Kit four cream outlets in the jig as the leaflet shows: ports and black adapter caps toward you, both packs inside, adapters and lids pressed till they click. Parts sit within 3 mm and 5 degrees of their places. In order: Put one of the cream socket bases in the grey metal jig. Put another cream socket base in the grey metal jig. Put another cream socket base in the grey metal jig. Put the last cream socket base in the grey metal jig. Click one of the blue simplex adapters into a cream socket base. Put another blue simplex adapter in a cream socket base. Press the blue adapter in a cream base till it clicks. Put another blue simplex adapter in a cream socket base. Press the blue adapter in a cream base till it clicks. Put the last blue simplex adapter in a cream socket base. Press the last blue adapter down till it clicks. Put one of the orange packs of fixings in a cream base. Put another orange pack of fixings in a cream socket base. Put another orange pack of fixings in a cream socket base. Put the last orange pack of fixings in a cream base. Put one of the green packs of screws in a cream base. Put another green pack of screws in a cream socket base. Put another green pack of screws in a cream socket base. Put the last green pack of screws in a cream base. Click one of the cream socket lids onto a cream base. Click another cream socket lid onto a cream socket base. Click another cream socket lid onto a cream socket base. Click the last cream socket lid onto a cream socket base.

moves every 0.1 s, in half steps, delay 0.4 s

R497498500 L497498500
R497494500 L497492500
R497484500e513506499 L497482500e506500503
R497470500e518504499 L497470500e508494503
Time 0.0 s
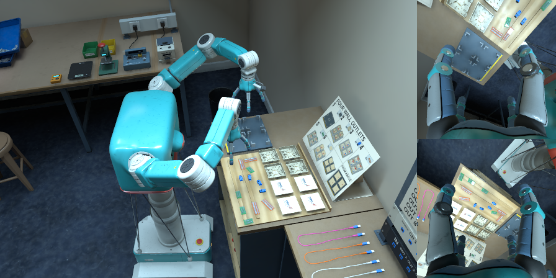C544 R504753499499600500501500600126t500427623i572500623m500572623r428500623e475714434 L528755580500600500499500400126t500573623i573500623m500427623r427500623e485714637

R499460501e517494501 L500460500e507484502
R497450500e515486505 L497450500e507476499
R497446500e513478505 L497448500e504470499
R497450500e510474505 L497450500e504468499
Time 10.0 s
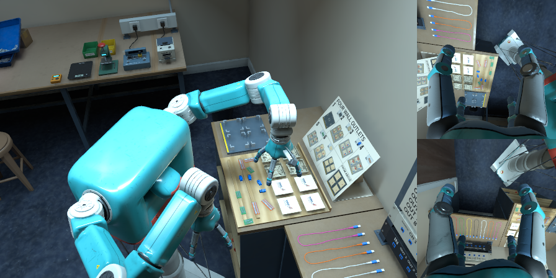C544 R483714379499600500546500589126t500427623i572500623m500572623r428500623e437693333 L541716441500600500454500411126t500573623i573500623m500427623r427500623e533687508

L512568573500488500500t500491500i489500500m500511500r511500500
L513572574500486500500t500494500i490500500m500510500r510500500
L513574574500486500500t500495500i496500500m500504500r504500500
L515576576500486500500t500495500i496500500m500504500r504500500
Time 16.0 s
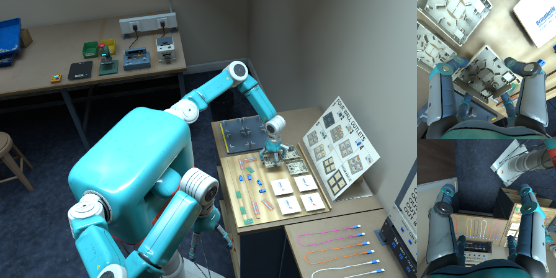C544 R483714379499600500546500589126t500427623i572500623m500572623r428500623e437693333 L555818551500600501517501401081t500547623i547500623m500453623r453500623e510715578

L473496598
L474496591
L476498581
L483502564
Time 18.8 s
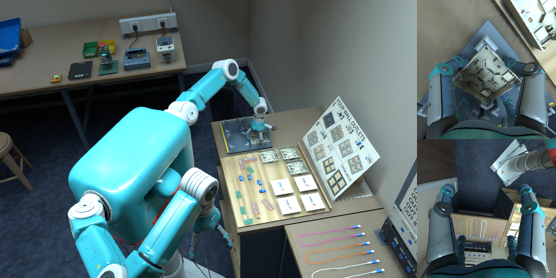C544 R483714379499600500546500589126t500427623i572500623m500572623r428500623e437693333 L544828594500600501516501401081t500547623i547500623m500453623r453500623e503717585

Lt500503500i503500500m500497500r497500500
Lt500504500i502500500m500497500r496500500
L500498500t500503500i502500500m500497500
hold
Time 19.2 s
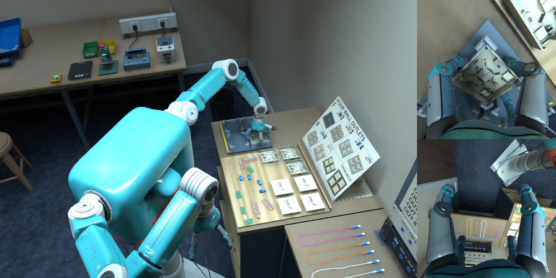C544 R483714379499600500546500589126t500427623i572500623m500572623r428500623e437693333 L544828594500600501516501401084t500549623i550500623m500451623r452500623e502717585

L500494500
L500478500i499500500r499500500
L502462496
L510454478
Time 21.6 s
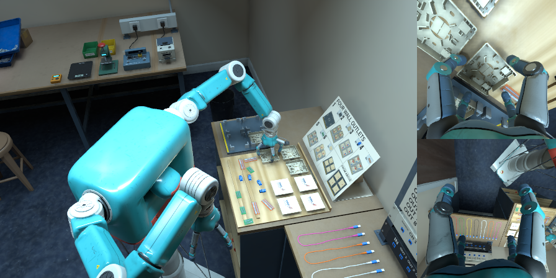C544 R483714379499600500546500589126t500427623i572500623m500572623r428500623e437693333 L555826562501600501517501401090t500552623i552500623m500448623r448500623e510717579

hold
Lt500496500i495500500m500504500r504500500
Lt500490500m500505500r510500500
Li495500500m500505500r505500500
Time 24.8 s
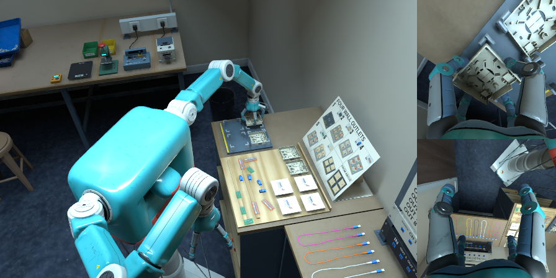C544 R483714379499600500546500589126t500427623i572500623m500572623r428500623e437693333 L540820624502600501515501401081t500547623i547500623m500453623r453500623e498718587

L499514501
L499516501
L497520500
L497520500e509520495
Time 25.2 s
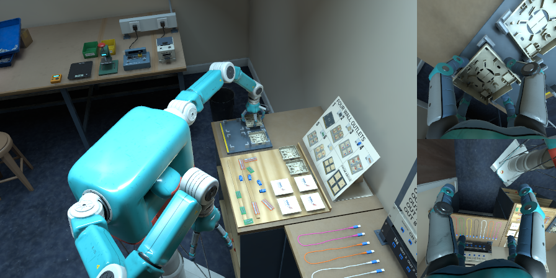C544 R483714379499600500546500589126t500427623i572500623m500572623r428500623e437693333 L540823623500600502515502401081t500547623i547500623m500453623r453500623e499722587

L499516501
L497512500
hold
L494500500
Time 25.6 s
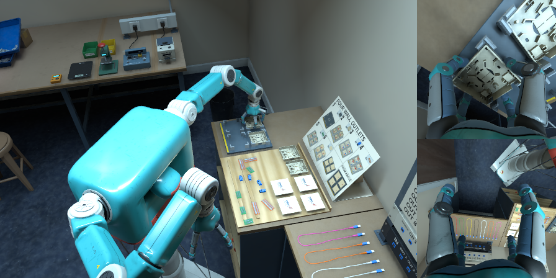C544 R483714379499600500546500589126t500427623i572500623m500572623r428500623e437693333 L540827623500600502515502401081t500547623i547500623m500453623r453500623e500725587

hold
hold
hold
Lt500491499i483500498m500516498r516500498
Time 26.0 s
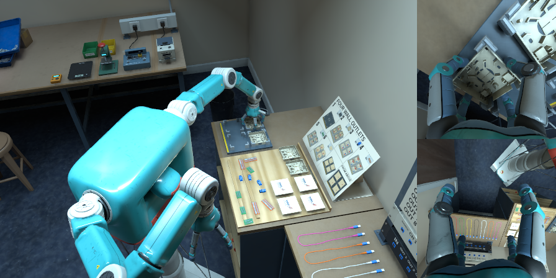C544 R483714379499600500546500589126t500427623i572500623m500572623r428500623e437693333 L540829623500600502515502401081t500547623i547500623m500453623r454500623e500727586

Lt500497500i494500500m500506500r506500500
Lt500501500i501500500m500499500r499500500
Lt500502500i502500500m500498500r498500500
Lt500503500i503500500m500497500r497500500
Lt500503500i502500500m500497500r496500500
hold
L500498500i501500500
L500496500t500501500
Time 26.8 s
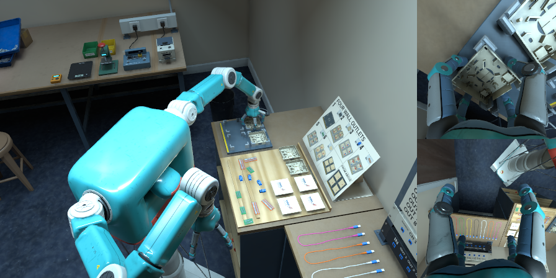C544 R483714379499600500546500589126t500427623i572500623m500572623r428500623e437693333 L539829623500600502515502401085t500549623i551500623m500451623r452500623e500727586

L500480500
L501464499i499500500r499500500
L511454485
L523454469
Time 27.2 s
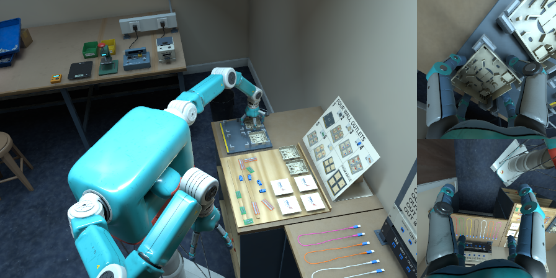C544 R483714379499600500546500589126t500427623i572500623m500572623r428500623e437693333 L539829623499600502515502401090t500552623i553500623m500449623r449500623e500727586

L539468448
L552484429
L559494419
L558498421
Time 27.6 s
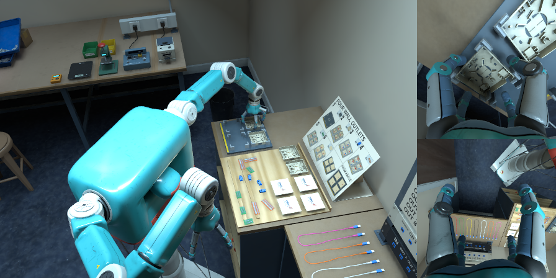C544 R483714379499600500546500589126t500427623i572500623m500572623r428500623e437693333 L542821620500600502515502401090t500552623i552500623m500448623r448500623e500718586

L556500419
L558498421499498499500
L558498421
L556498422
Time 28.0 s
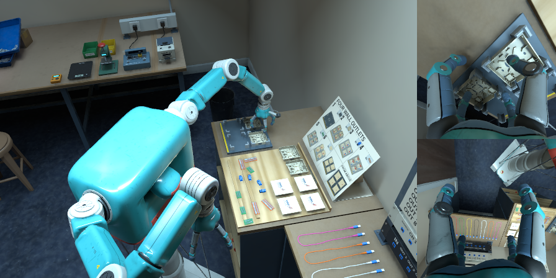C544 R483714379499600500546500589126t500427623i572500623m500572623r428500623e437693333 L552819605499600502515502401090t500552623i552500623m500448623r448500623e503716584

L556500419
L556500422e543522461
L550498430e542518459
L544500438500500500500
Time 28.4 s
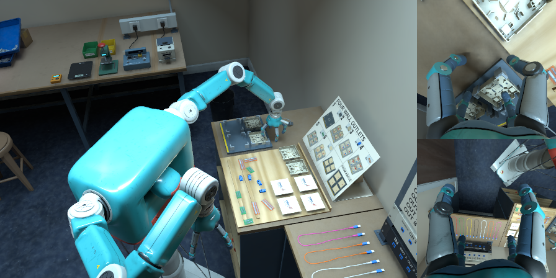C544 R483714379499600500546500589126t500427623i572500623m500572623r428500623e437693333 L565819588500600501516501401090t500552623i552500623m500448623r448500623e509719580

L533504453
L523504466
L511502482
hold
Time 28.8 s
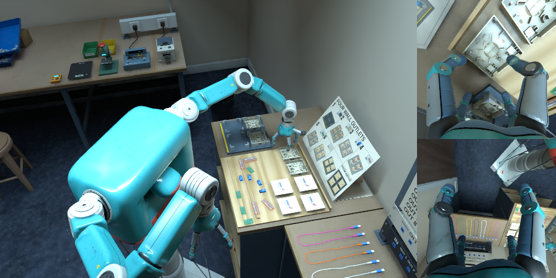C544 R483714379499600500546500589126t500427623i572500623m500572623r428500623e437693333 L578820570499600501516501401090t500552623i552500623m500448623r448500623e519724570

hold
L499496501
L499500501
L499512501
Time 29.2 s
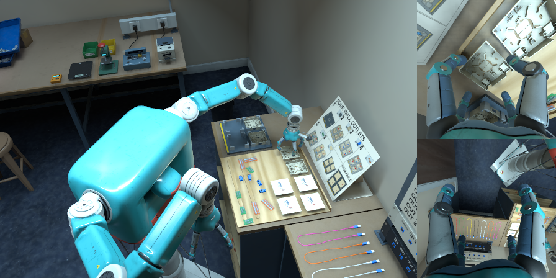C544 R483714379499600500546500589126t500427623i572500623m500572623r428500623e437693333 L581821565499600501516501401090t500552623i552500623m500448623r448500623e522726566

L499524501
L500528503499500499500
L500528503
L499524501
L499518501
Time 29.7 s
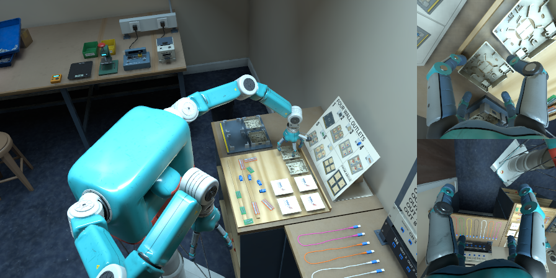C544 R483714379499600500546500589126t500427623i572500623m500572623r428500623e437693333 L581823565499600501516501401090t500552623i552500623m500448623r448500623e522727566

hold
L499500501i502500500
hold
Li503500500
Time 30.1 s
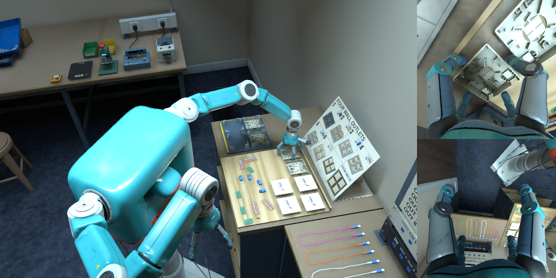C544 R483714379499600500546500589126t500427623i572500623m500572623r428500623e437693333 L581829566500600500516500401090t500552623i551500623m500448623r448500623e523734563

Lt500496500i496500500m500504500r504500500
Lt500489500i495500500m500505500r510500500
Lt500490500m500505500
Lt500502500i499500500m500505500r499500500
Lt500499500i492500500m500508500r507500500
Lt500492499i483500498m500516498r516500498
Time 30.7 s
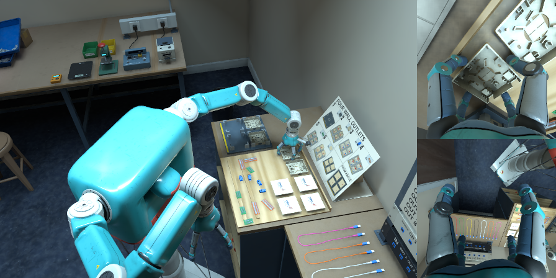C544 R483714379499600500546500589126t500427623i572500623m500572623r428500623e437693333 L581829566500600501516501401089t500552623i550500623m500449623r449500623e522734564

L500496500t500485498i477500496m500522497r523500496
L500482500m500521497
L497464500
L486448505
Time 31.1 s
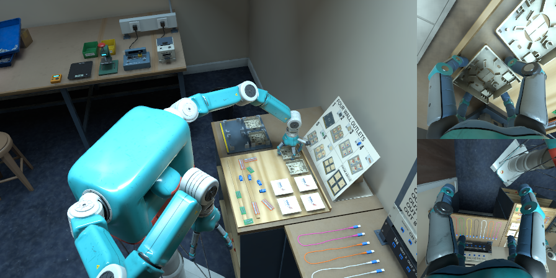C544 R483714379499600500546500589126t500427623i572500623m500572623r428500623e437693333 L581829566500600501516501401083t500549623i548500623m500453623r452500623e523734563

L468444513
L442458523
L421476529
L409488534
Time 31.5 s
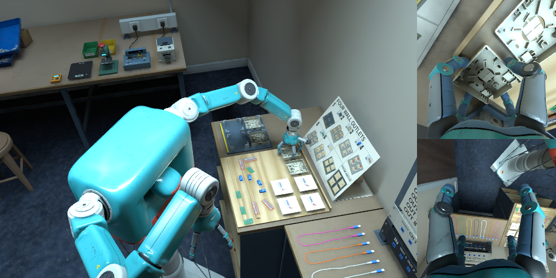C544 R483714379499600500546500589126t500427623i572500623m500572623r428500623e437693333 L581826566500600501516501401081t500548623i547500623m500453623r453500623e522731565

L408494535
L406496534
L408498532
L408498535
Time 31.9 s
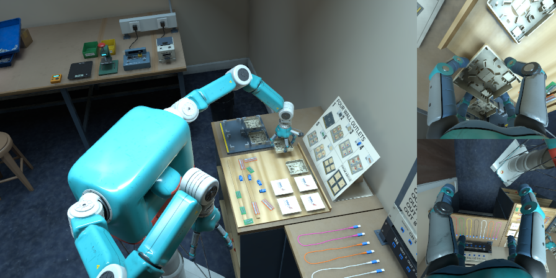C544 R483714379499600500546500589126t500427623i572500623m500572623r428500623e437693333 L567818571501600501516501401081t500548623i547500623m500454623r453500623e512715578

L408496535
L409496534i478501497r522501497
L411498533i478501497r522501497
L421498529i478501497r522501497
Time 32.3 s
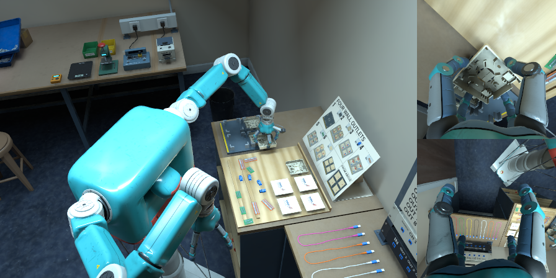C544 R483714379499600500546500589126t500427623i572500623m500572623r428500623e437693333 L550817577500600501516501401081t500548623i547500623m500454623r453500623e504708583

L429500526i478502497r522502497
L445504520499502501500i478502497r522502497
L460508515i478502497r522502497
L478504509500500500500i478502497r522502497
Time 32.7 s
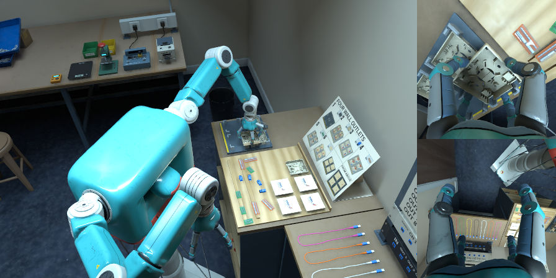C544 R483714379499600500546500589126t500427623i572500623m500572623r428500623e437693333 L528817586500600501516501401081t500548623i547500623m500454623r453500623e494699586

Li478502497r522502497
L500498500i478502497r522502497
Li478502497r522502497
Li478502497r522502497
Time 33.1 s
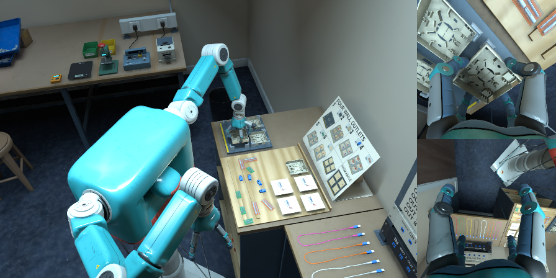C544 R483714379499600500546500589126t500427623i572500623m500572623r428500623e437693333 L518819590500600500515500401081t500548623i547500623m500454623r453500623e493698587

Li478502497r522502497
L500498500i478502497r522502497
Li478503497r522503497
L500498500i478503497r522503497
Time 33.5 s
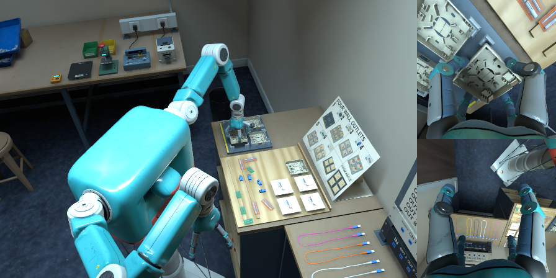C544 R483714379499600500546500589126t500427623i572500623m500572623r428500623e437693333 L517819590500600501515501401081t500548623i547500623m500454623r453500623e493698587

Li478503497r522503497
L500498500i478503497r522503497
Li478503497r522503497
L500502500i478503497r522503497
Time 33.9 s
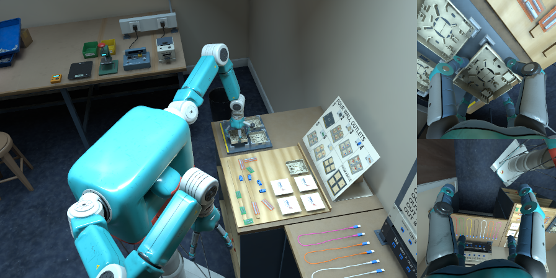C544 R483714379499600500546500589126t500427623i572500623m500572623r428500623e437693333 L517819590500600501515501401081t500548623i547500623m500454623r453500623e493698587

L497510500i478503497r522503497
L497514500497500500500i478503497r522503497
L499514501i478503497r522503497
L499514501500500500500i478503497r522503497
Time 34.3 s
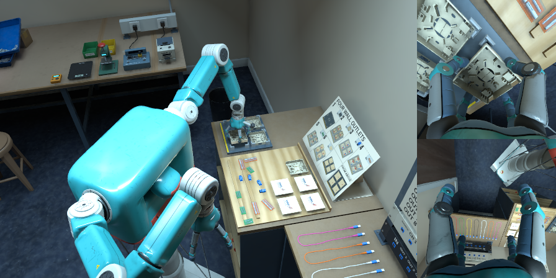C544 R483714379499600500546500589126t500427623i572500623m500572623r428500623e437693333 L517819590500600501515501401081t500548623i547500623m500454623r453500623e493698587

L497514500i478503497r522503497
L499518501i478504497r522504497
L499520501i478504497r522504497
L499518501i478504497r522504497
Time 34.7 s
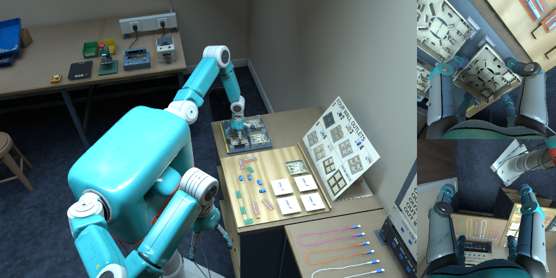C544 R483714379499600500546500589126t500427623i572500623m500572623r428500623e437693333 L517823590500600499515499401081t500548623i547500623m500454623r453500623e494701587

L499514501i478504496r522504496
L499508501i478504496r522504496
L496502501i478504496r522504496
Li479504496r522504496
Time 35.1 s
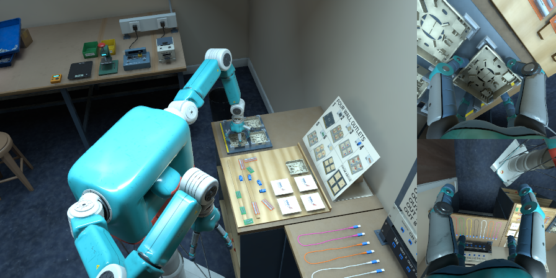C544 R483714379499600500546500589126t500427623i572500623m500572623r428500623e437693333 L517827590500600500515500401081t500548623i547500623m500454623r453500623e496704587

Li478504497r522504497
Li478504497m500520497r521504497
Li478504497r521504497
Li478504496r521504496
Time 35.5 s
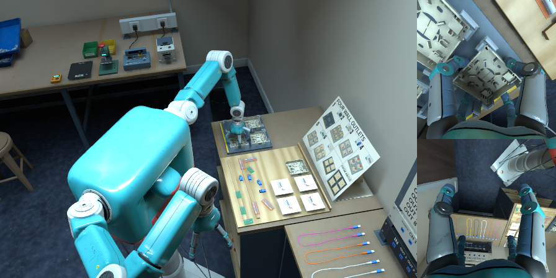C544 R483714379499600500546500589126t500427623i572500623m500572623r428500623e437693333 L517829590500600500515500401081t500548623i547500623m500454623r453500623e497706587

Lt500493499i489502499m500510499r511502499
Lt500499500i500500501m500500501r500500501
Lt500501500i501500500m500498500r499500500
Lt500502500i502500500m500497500r498500500
Lt500503500i503500500m500497500r497500500
Lt500503500m500497500r497500500
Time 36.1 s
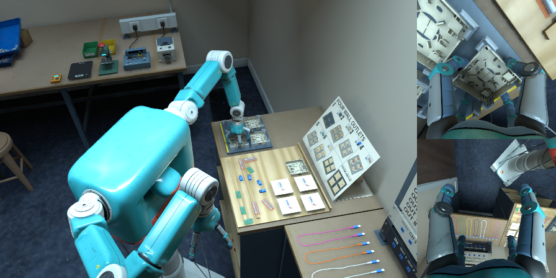C544 R483714379499600500546500589126t500427623i572500623m500572623r428500623e437693333 L517829590500600500515500401083t500549623i548500623m500452623r452500623e497706587

Li502500500r497500500
Lt500501500m500498500
L500484500
L500462500
L510452491500494500500
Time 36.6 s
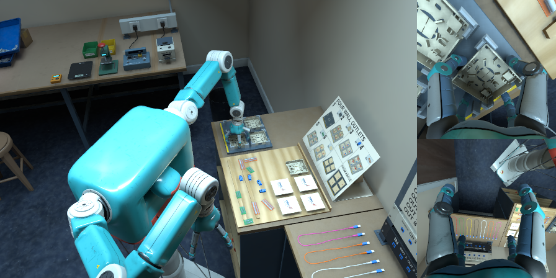C544 R483714379499600500546500589126t500427623i572500623m500572623r428500623e437693333 L516829590500600500515500401089t500552623i551500623m500449623r449500623e497706587

L528458477500484500500
L551474464500472500500
L569486454500458500500
L579494444500450500500
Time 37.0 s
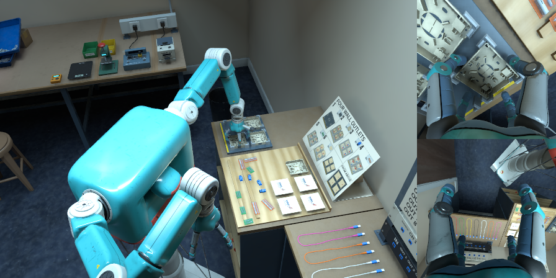C544 R483714379499600500546500589126t500427623i572500623m500572623r428500623e437693333 L517823589500600500517500401091t500553623i552500623m500448623r448500623e494701587

L581498440500448500500
L581498443500448500500
L581498443500448500500e542530478
L582500442500448500500
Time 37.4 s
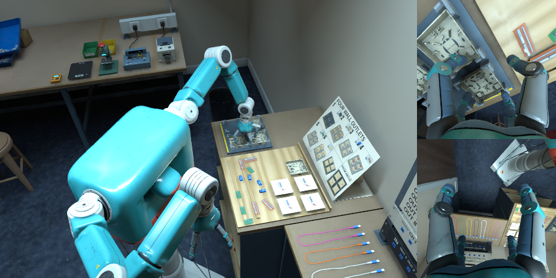C544 R483714379499600500546500589126t500427623i572500623m500572623r428500623e437693333 L531819579500600500545500411091t500553623i552500623m500448623r448500623e497702586

L584498440501448499500
L579500444501448499500
L581498443500448500500
L579498441500448500500
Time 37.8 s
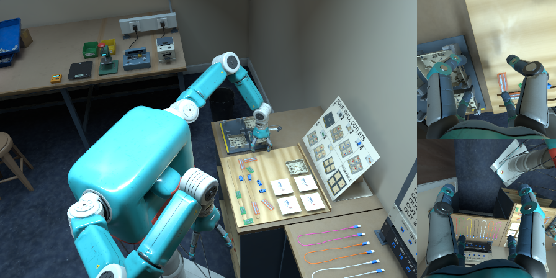C544 R483714379499600500546500589126t500427623i572500623m500572623r428500623e437693333 L547819568500600499572499431091t500553623i552500623m500448623r448500623e503708583

L581498440501448499500
L575500445501450499500
L569500451501450499500
L556500460500454500500
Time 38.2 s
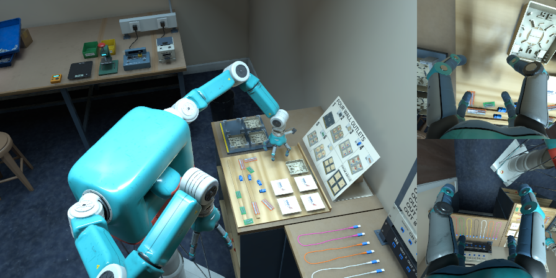C544 R483714379499600500546500589126t500427623i572500623m500572623r428500623e437693333 L565819555500600499594499465091t500553623i552500623m500448623r448500623e514716575

L541502471500464500500
L525502483501478499500
L510500493
hold
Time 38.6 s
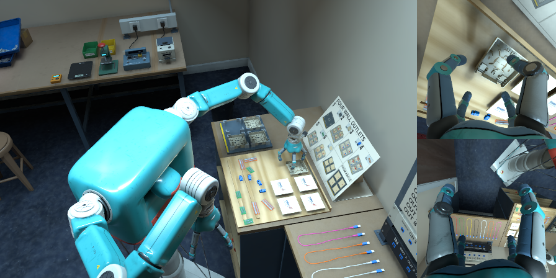C544 R483714379499600500546500589126t500427623i572500623m500572623r428500623e437693333 L581820543501600500600499503091t500553623i552500623m500448623r448500623e524724564

L499498501
hold
hold
hold
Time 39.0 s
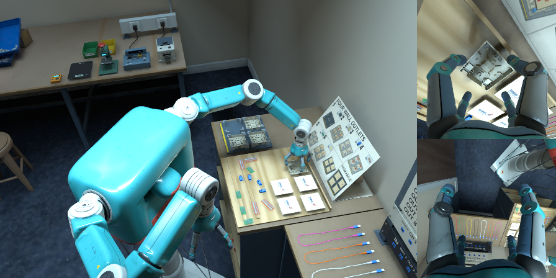C544 R483714379499600500546500589126t500427623i572500623m500572623r428500623e437693333 L586821540501600501599499516091t500553623i552500623m500448623r448500623e528728557

L497496503
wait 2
L499498501
hold
L499502501
L497522500500498500500
L497540500
L497536500
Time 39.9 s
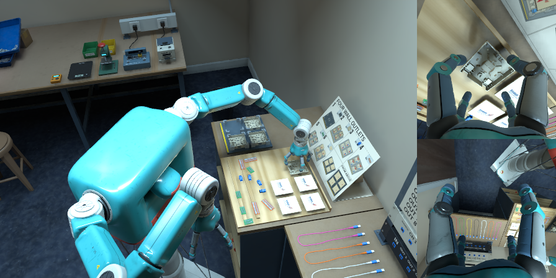C544 R483714379499600500546500589126t500427623i572500623m500572623r428500623e437693333 L586821540501600501599499516091t500553623i552500623m500448623r448500623e527728557

L500520500
L499508501
hold
hold
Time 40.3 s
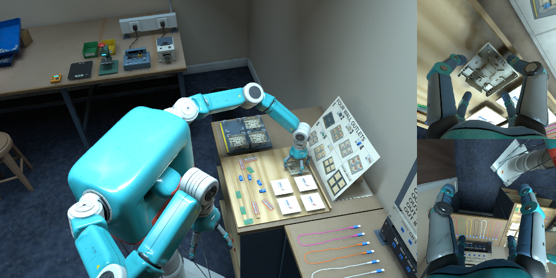C544 R483714379499600500546500589126t500427623i572500623m500572623r428500623e437693333 L586827540500600501599499517091t500553623i552500623m500448623r448500623e528733555

hold
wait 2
L499496499
hold
hold
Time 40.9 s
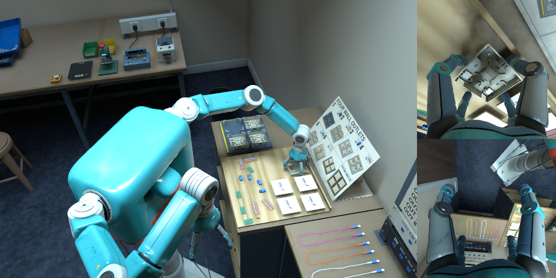C544 R483714379499600500546500589126t500427623i572500623m500572623r428500623e437693333 L586829540501600501599499517091t500553623i552500623m500448623r448500623e528734555

hold
Lt500494500i492500500m500508500r508500500
Li490500500m500510500r510500500
Li495500500m500505500r505500500
Lt500499500i497500500r503500500
Lt500494500i488500499m500511499r511500499
Lt500487499i480500497m500520497r520500497
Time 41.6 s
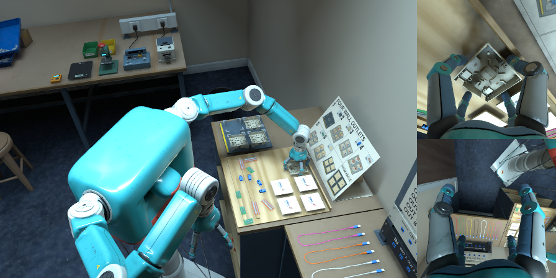C544 R483714379499600500546500589126t500427623i572500623m500572623r428500623e437693333 L586829540501600501599499517089t500552623i551500623m500449623r449500623e528734555

L499488501t500485498i477500496m500522496r523500496e504490499
L500470500
L493454507t500486499i478500497m500521497
L478448523
L460458542
L443474562
